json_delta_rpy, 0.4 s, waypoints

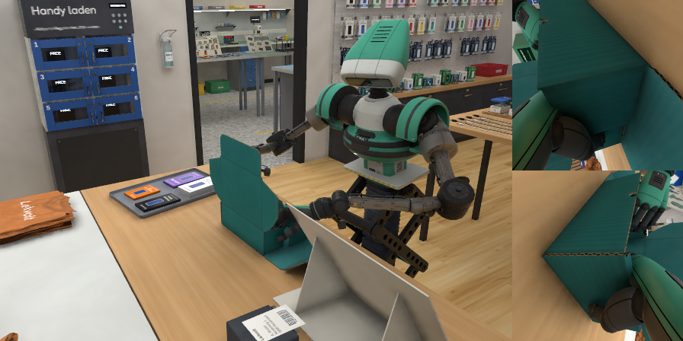R 590 -114 35, 61 -2 -79, 2 100 -1, 4, tips 13 37 123, 21 56 124, 4 57 123, -12 57 122, -28 58 110. L 608 127 40, 82 1 -57, -2 100 -1, 0, tips 10 -39 123, 21 -52 124, 4 -51 125, -13 -51 122, -28 -50 109. Base. Camera 1305 1065 706, -52 -78 -35, -83 56 -2

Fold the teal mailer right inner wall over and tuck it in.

{"right": {"position": {"x": 2.5, "y": 0.8, "z": -15.9}, "rotation": {"roll": 1.1, "pitch": -0.8, "yaw": 0.9}, "grip": 0.00, "thumb": {"thumb_x": 5.1, "thumb_y": 33.0, "thumb_z": -17.0}, "index": {"index_x": -0.8, "index_y": -12.8, "index_z": -5.6}, "middle": {"middle_x": 0.3, "middle_y": -5.9, "middle_z": -2.9}, "ring": {"ring_x": -0.3, "ring_y": -4.1, "ring_z": -2.0}, "little": {"little_x": -0.1, "little_y": -0.1, "little_z": 0.0}}, "left": {"position": {"x": 2.2, "y": 3.0, "z": -21.3}, "rotation": {"roll": 0.2, "pitch": -0.4, "yaw": -0.2}, "grip": 0.01, "thumb": {"thumb_x": 7.2, "thumb_y": -20.5, "thumb_z": -7.8}, "index": {"index_x": -0.5, "index_y": 9.6, "index_z": -4.2}, "middle": {"middle_x": 0.1, "middle_y": 7.0, "middle_z": -3.1}, "ring": {"ring_x": 0.1, "ring_y": 3.4, "ring_z": -1.8}, "little": {"little_x": 1.1, "little_y": 1.6, "little_z": -0.6}}, "base": {"forward": 0.0, "left": -0.1, "turn_left": 0.0}}
